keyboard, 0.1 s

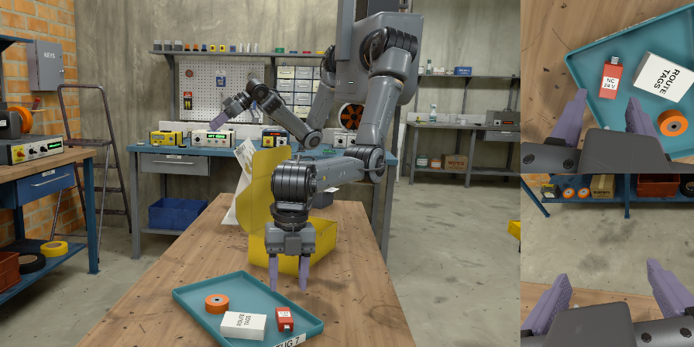R -169 144 1565, -76 64 -9, -12 0 99, 94. L 67 386 787, 1 100 1, -100 1 -8, 49. Base. Camera 482, 1 20 98, 100 -3 0

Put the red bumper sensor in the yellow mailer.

-
